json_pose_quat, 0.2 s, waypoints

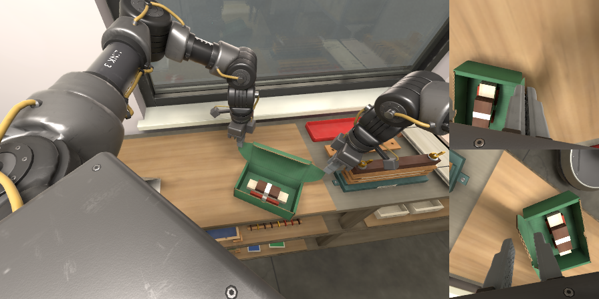R 583 11 219, -3 17 -98, -100 -5 2, 26. L 526 297 172, 2 -5 -100, 97 22 0, 2. Base. Head 38 52. Camera 110 46 744, 49 38 -78, 61 -79 0
{"right": {"position": [0.583, 0.011, 0.219], "rotation": [0.054, -0.723, 0.685, 0.069], "gripper": 0.026}, "left": {"position": [0.526, 0.297, 0.172], "rotation": [0.021, 0.623, 0.782, -0.014], "gripper": 0.002}, "base": [0.000, 0.000, 0.000], "head": [0.661, 0.901]}

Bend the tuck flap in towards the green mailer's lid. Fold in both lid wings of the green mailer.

{"right": {"position": [0.585, 0.016, 0.219], "rotation": [0.018, -0.772, 0.635, 0.024]}, "left": {"position": [0.526, 0.298, 0.173], "rotation": [0.022, 0.623, 0.782, -0.015], "gripper": 0.000}}
